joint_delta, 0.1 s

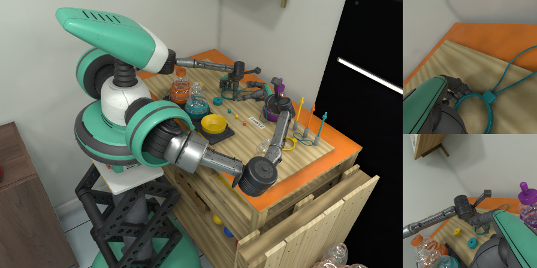R joints 64 49 -60 90 135 -50 10, 507 -45 1081, -46 82 -33, 87 49 1, 96, tips 15 -13 123, 24 105 125, 7 106 125, -10 41 66, -21 39 59. L joints 81 15 -86 51 43 -93 108, 646 193 886, 1 1 -100, -35 -94 -1, 79, tips 15 0 124, 21 -93 125, 4 -97 125, -13 -92 121, -28 -91 108. Torso joints 280. Base. Camera -295 -858 1848, 44 61 -66, 82 -57 2

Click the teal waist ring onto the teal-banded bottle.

R501500500500500500501499t500500500i500501500r500500499l500500500 L512505489509514494503485t503463496i499523499m500508500r501506500l500500500 B500500500
